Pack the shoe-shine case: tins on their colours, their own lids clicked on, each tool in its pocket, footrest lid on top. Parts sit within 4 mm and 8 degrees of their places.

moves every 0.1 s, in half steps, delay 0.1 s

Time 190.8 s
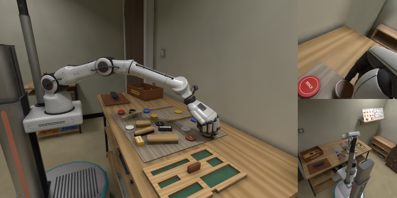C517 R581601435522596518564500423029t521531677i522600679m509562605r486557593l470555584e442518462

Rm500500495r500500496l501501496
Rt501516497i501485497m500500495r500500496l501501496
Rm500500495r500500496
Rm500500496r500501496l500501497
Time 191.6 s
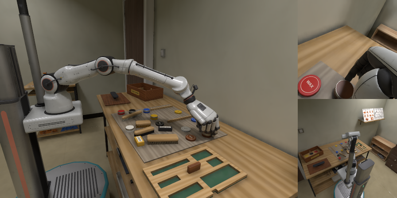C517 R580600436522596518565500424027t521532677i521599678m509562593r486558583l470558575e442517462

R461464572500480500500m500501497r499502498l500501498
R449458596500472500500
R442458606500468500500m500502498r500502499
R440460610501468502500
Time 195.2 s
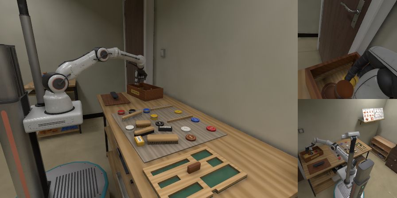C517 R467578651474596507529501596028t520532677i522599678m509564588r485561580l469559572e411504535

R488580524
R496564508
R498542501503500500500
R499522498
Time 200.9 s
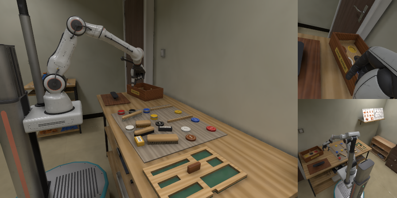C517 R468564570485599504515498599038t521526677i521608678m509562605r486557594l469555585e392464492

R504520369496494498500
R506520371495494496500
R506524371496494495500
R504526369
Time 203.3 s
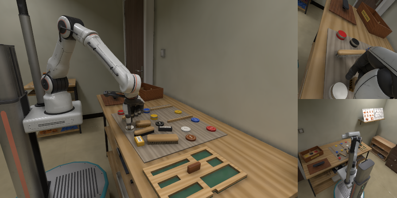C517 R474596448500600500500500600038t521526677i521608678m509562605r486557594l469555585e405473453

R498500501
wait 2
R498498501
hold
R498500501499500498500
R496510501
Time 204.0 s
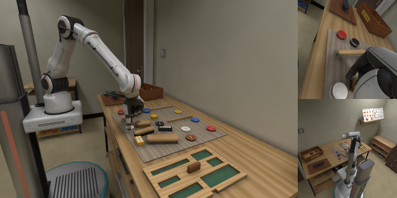C517 R474596448500600500500500600038t521526677i521608678m509562605r486557594l469555585e405473453

R493520500
R496524501
R497522500
R498512501
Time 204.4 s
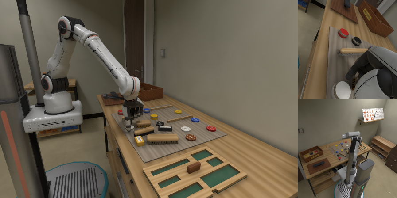C517 R473600448500600500500500600038t521526677i521608678m509562605r486557594l469555585e406473452

hold
hold
hold
Rt500506500i500494500
hold
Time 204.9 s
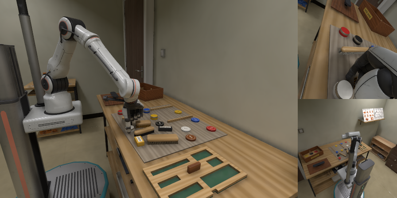C517 R473601448500600500500500600038t521526677i521607678m509562605r486557594l469555585e406474452

Ri500493500
Rt500505500i500493500
Ri500493500
Rt501502500i500496499
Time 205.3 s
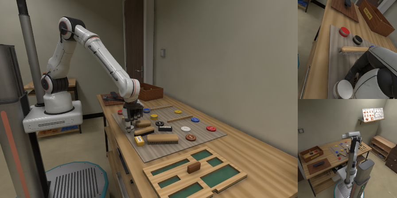C517 R473601448500600500500500600029t521532677i522600679m509562605r486557594l469555585e406474452

Rt501508498i501491497m500500497r500500498l501501498
Rt501514497i501486496m500499495r500500496l501501496
Rt501516497i501485497r500500496
Rt501516497m500500495r500500496l501501496
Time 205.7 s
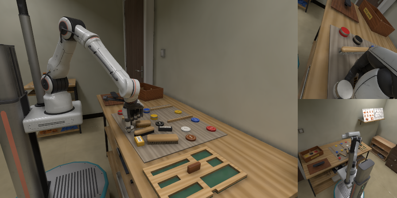C517 R473602448500600500500500600027t521532677i521599678m509561602r486557591l470556582e406474452

Ri502485497m500500495r500500496l501501497
Rr500501496l501501497
Rm500500496r500501496l500501497
Rm500500496r500501496l500501497
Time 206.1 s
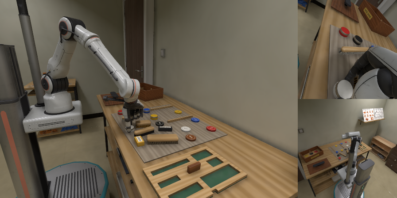C517 R473602448500600500500500600027t521532677i521599678m509561596r486558586l470557578e406474452

hold
R498500501m500501496r500501496l500501497
hold
hold
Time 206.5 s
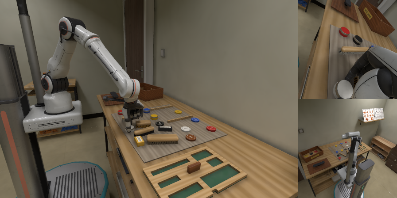C517 R473602448500600500500500600027t521532677i521599678m509562591r486559582l469559574e406474452

R498482501m500502498r499502498l500501499
R500464500
R500440500
R500428503
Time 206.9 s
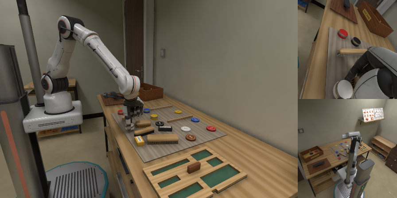C517 R473596448500600500500500600028t521532677i521599678m509564589r485560580l469560572e405473453

R499432508
R499448518
R500458547
R502460579
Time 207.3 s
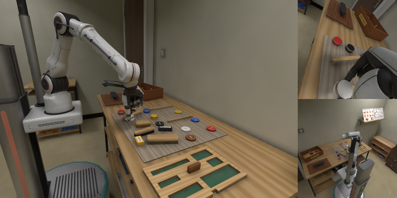C517 R473583451501600500500500600028t521532677i521599678m509564589r485560579l469560572e399468456

R501460604
R502460616
R501462622
R501464622
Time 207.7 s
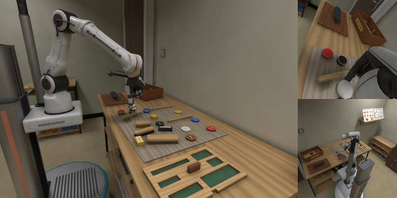C517 R474575474500600499500501600028t521532677i521599678m509564589r485560579l469560572e393463466

R500466623
R501466622
R501468624t500515497r500501500
R502472623503498500500
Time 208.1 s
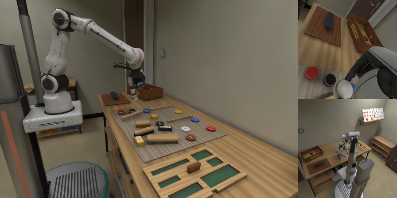C517 R475568501500600498500502600028t521532677i521599678m509564589r485560579l469560572e387461474

R502474623
R502476623503500498500
R502476626
R504478625
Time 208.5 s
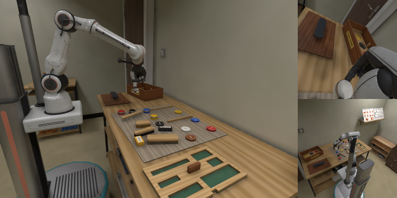C517 R475562529499600498499502600028t521532677i521599678m509564589r486561580l469560572e386460480

R502480623504498499500
R502482626
R504486625
R502490626
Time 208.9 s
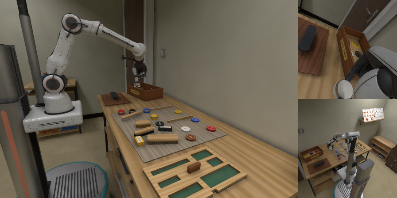C517 R476558556499600499498501600028t521532677i521599678m509564589r486561580l469560572e390462488

R502494626
R502496623
R505500626
R504506625
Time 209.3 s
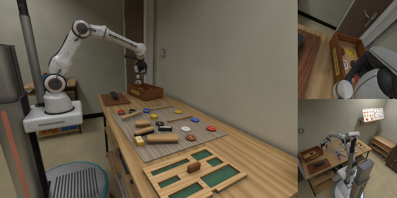C517 R476557584499600499498501600028t521532677i521599678m509564589r486561580l469560572e396468499

R502512623505498496500
R504520625
R506532621
R504546615
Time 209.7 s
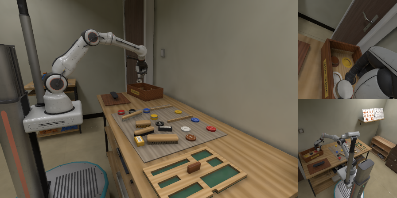C517 R477561612499600499497501600028t521532677i521599678m509564589r486561580l469560572e404478513

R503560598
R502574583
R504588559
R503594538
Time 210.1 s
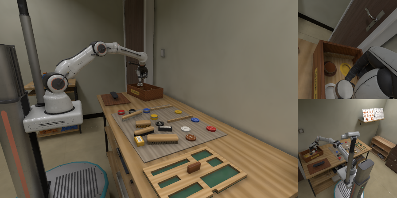C517 R477575633499600499497501600028t521532677i521599678m509564589r486561580l469560572e411494527

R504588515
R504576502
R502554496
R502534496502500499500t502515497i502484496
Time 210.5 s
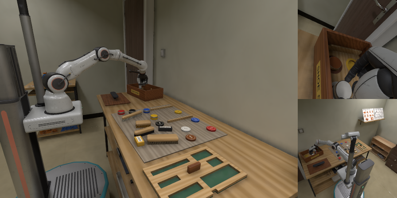C517 R477593637500600500497500600015t521541675i522589676m509564589r486561580l469560572e413503532

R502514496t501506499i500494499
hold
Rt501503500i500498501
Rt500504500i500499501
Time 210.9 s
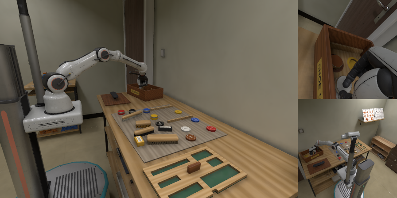C517 R478595637500600501497499600000t522550673i524577673m509564588r486561580l469560572e414504533

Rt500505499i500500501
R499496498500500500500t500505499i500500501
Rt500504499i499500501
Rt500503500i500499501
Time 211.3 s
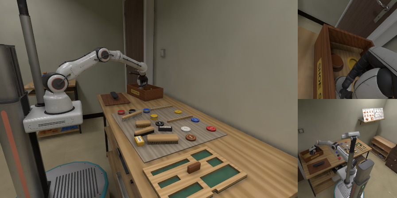C517 R478595637500600501497499600000t522555673i524575674m509564588r486561580l469560572e414504533

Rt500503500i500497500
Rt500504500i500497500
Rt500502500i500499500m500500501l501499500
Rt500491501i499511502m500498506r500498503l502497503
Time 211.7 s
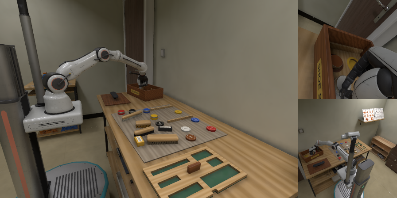C517 R478595637500600501497499600000t522556674i524574674m509564588r486561580l469560572e414504533

Rt499476503i498524504m500496509r501498505l502495506
Rt499472503i498529504m499500510r501497511l500497510
Rt499479502i497530503m500500506r500499507l500499508
Ri498524501m500500503
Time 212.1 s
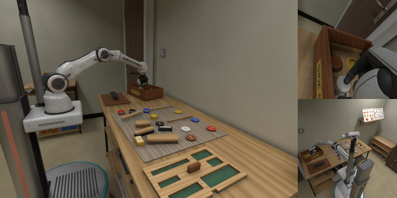C517 R478594637500600501497499600026t521531677i523595677m509562599r487558588l469555581e414504532

Ri498519500m500500503r499500503l501500503
Ri499513500m500500505
Ri499504500m500500505r500500503
Ri500499500r500500502
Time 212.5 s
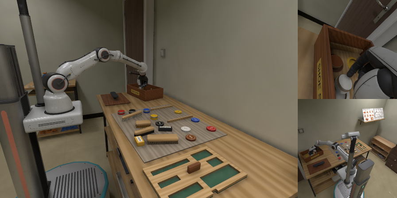C517 R478595637500600501497499600043t521525677i520618678m509562604r486558592l470555585e414504533

Ri501492500
Ri501490500
hold
Ri500496500
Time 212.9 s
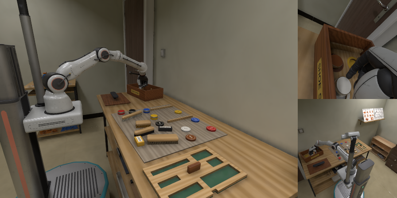C517 R478595637500600501497499600039t521525677i521610678m509562606r486557594l470555585e414504533

hold
hold
Ri500499500
hold
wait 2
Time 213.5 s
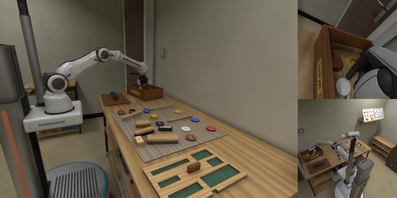C517 R478595637500600501497499600038t521525677i521607678m509562606r486557594l470555585e414504533

hold
R499498496i500499501
hold
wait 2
R499484496i500499499
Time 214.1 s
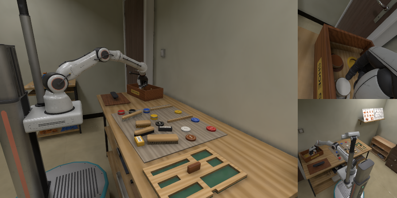C517 R478595637500600501497499600038t521525677i521607679m509562606r486557594l470555585e414504532

R499468496
R499460498
R499464498i500501500
R499480498
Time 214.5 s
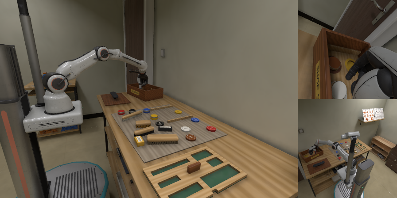C517 R478590637500600501497499600037t521525677i521606678m509562606r486557594l470555585e413502532

hold
hold
hold
R499488496504498499500
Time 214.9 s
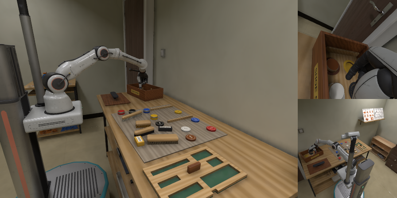C517 R478587637500600501497499600038t521525677i521607678m509562606r486557594l470555585e413502532

R499480496508494501500
R498482494518488504500
R497496492525484506500
R498516491522486506500
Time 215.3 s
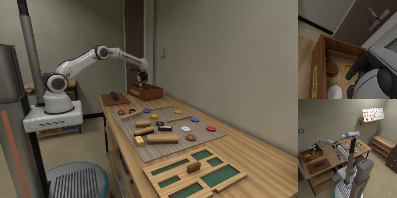C517 R478585637499600508492492599038t521525677i521607678m509562606r486557594l470555585e414500530

R500532493516490505500
R498536497511494504500
R498528497
R498514497
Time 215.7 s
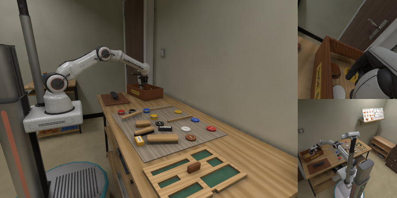C517 R477590637495598520484479596038t521525677i521607678m509562606r486557594l470555585e417503528

hold
R499498496500498500500
hold
R499498498500500500500
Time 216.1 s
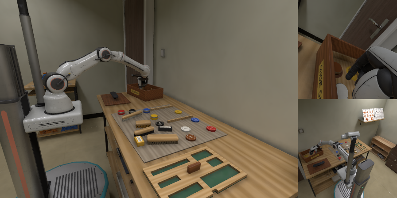C517 R477592637494598521483479596038t521525677i521607678m509562606r486557594l470555585e418504528

hold
R498510501
R498520501
R497526500
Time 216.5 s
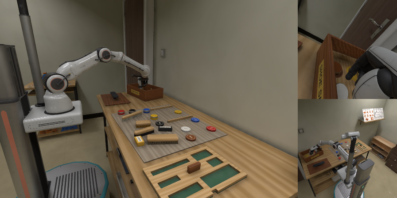C517 R477593637494598521483479596038t521525677i521607678m509562606r486557594l470555585e418505528

R499520498
R500510497
hold
Rt500499500
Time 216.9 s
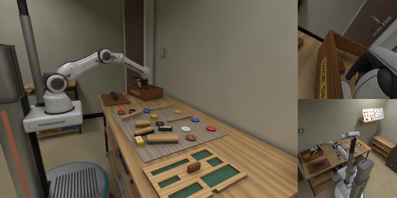C517 R477597637494598520483479596037t521526677i521607678m509562606r486557594l470555585e419507529

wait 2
Rt500498500
Rt500497500
R498506497
hold
Rt500496501
Rt501496501
hold
R498506497500500500500t501495501
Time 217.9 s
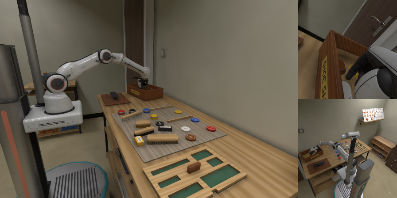C517 R477597637494598520483479596036t521527676i521607678m509562606r486557594l470555585e419507529

R498504501488496497500
R499502506476492495500
R499504506482496496500t501495500
R500504500t500497500
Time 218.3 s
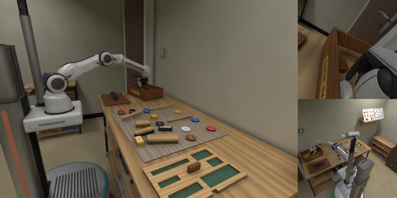C517 R477598638496600509480491597040t522524677i521607678m509562606r486557594l470555585e418511532

R499502496500500500500
R499502496t500499500
R500502497
Rt499500500
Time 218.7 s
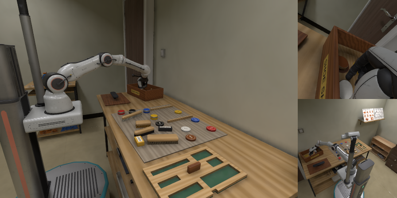C517 R477598638496600507480492598040t522523677i521607678m509562606r486557594l470555585e418513533

hold
R495498494t500501500
R493494490t500501500
R496494488
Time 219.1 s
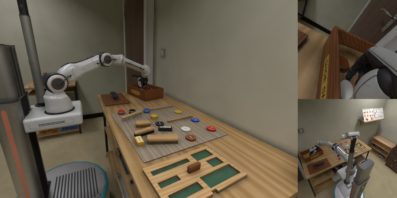C517 R477598637496600507480492598039t521524677i521607678m509562606r486557594l470555585e418512533

R503494488t500501500
R506496488
R506498488t500501500
R503498490
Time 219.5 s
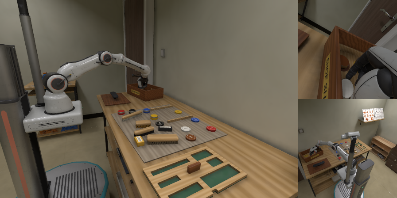C517 R477598635496600508480492598039t521525677i521607678m509562606r486557594l470555585e418510532

R501496494
hold
hold
R498498504
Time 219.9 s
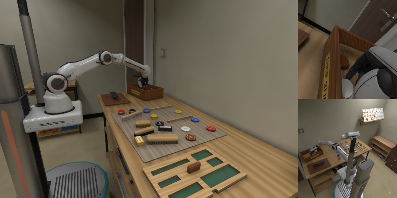C517 R478598635496600508480492598038t521525677i521608678m509562606r486557594l470555585e419510531

R497496510
R496496508
hold
hold
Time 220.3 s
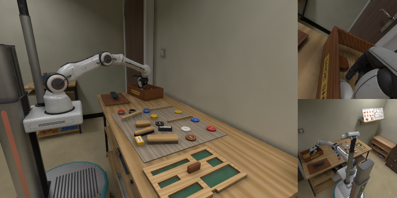C517 R477598637496600507480492598038t521525677i521607678m509562606r486557594l470555585e418511532

R500496497
R500494497
R500482497
R499462496
R500432490
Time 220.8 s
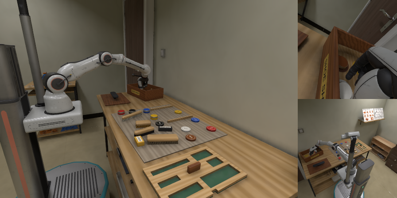C517 R478596636496600507480492598038t521525677i521607678m509562606r486557594l470555585e418511532

R501410482
R505404464499502498500
R508410444497504500500
R511422422498504501500
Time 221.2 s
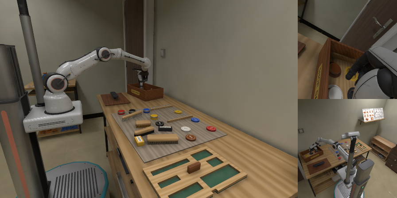C517 R478579632497600507480492598038t521525677i521607678m509562606r486557594l470555585e416501528

R515440404497504500500
R519460388497506500500
R518476381496506501500
R519492376496506501500
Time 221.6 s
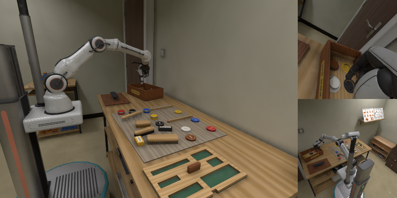C517 R482566613498600507484493599038t521525677i521607678m509562606r486557594l470555585e412486516

R518502374496506501500
R520514373496506501500
R519520376496504501500
R519528378494504502500
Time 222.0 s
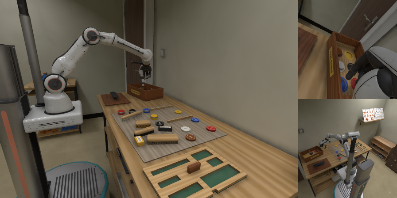C517 R486566586499600506489494599038t521525677i521607678m509562606r486557594l470555585e408476503

R519532378494506502500
R519538378494506499500
R518542381496506498500
R518546384496506501500
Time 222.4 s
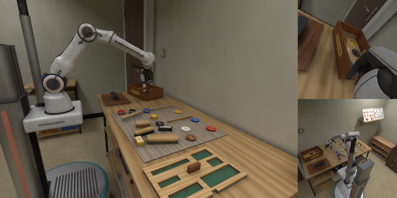C517 R491573560500600504494496600038t521525677i521607678m509562606r486557594l470555585e407473493

R518550387496504501500
R516554391496504501500
R514556399494506499500
R512554419
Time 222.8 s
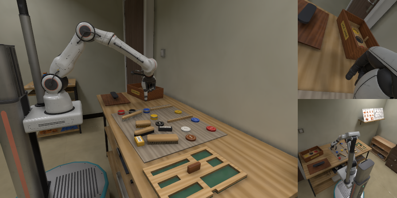C517 R495584535500600503498497600038t521525677i521607678m509562606r486557594l470555585e410473485

R507546440497502500500
R504536462
R501522482
R499510496
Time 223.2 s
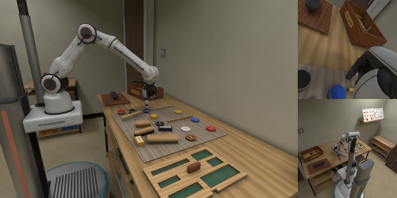C517 R497594521500600501500499600038t521525677i521607678m509562606r486557594l470555585e415476481

hold
hold
R499498498
R499500498
